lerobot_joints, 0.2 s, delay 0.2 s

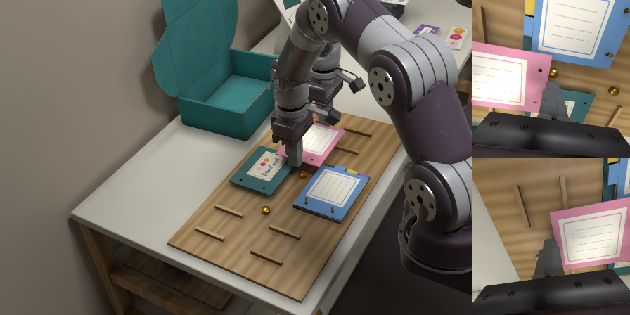R joints 0 32 26 98 -1 24 1, 444 -193 52, 1 -1 -100, -1 100 -1, 0. L joints -31 39 25 81 -1 35 32, 442 -37 52, 0 1 -100, 0 100 1, 0. Torso joints 694. Base. Camera -53 789 862, 48 -61 -63, -83 -54 -11
{"right_j1.pos": 0.2, "right_j2.pos": 31.8, "right_j3.pos": 25.6, "right_j4.pos": 97.9, "right_j5.pos": -1.5, "right_j6.pos": 24.3, "right_j7.pos": 0.7, "right_grip.pos": 0, "left_j1.pos": -30.9, "left_j2.pos": 39.1, "left_j3.pos": 25.0, "left_j4.pos": 80.9, "left_j5.pos": -0.9, "left_j6.pos": 34.8, "left_j7.pos": 31.9, "left_grip.pos": 0, "t1.pos": 693.7, "forward.pos": 0.0, "left.pos": 0.0, "turn_left.pos": 0.0}

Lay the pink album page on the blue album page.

{"right_j1.pos": -12.2, "right_j2.pos": 23.6, "right_j3.pos": 30.5, "right_j4.pos": 109.6, "right_j5.pos": 0.9, "right_j6.pos": 15.9, "right_j7.pos": 10.8, "right_grip.pos": 0, "left_j1.pos": -26.9, "left_j2.pos": 24.3, "left_j3.pos": 33.8, "left_j4.pos": 100.0, "left_j5.pos": 0.2, "left_j6.pos": 21.8, "left_j7.pos": 26.9, "left_grip.pos": 0, "t1.pos": 693.7, "forward.pos": 0.1, "left.pos": 0.1, "turn_left.pos": 0.0}
